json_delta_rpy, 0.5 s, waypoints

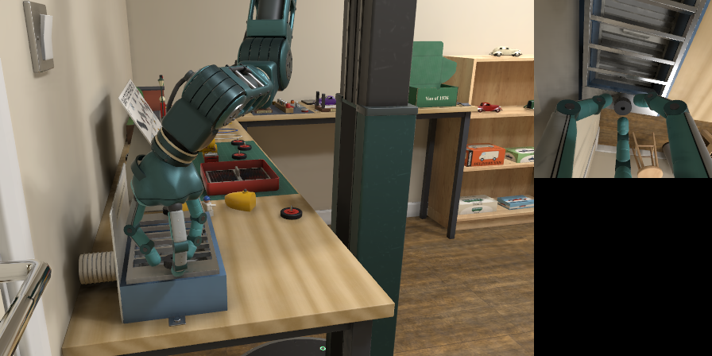R 301 382 88, -1 0 -100, -97 23 1, 38, tips 0 -27 153, 23 13 152, -24 14 153. Base. Camera 238 1001 401, -11 -95 -30, -99 12 0

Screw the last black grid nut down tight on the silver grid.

{"arm": {"position": {"x": 0.1, "y": -1.2, "z": -1.2}, "rotation": {"roll": 0.1, "pitch": -0.3, "yaw": 56.5}, "grip": 0.25, "index": {"index_x": 0.2, "index_y": -0.2, "index_z": -0.1}, "middle": {"middle_x": 0.5, "middle_y": -0.2, "middle_z": -0.5}}, "base": {"forward": -0.2, "left": 0.0, "turn_left": 0.0}}
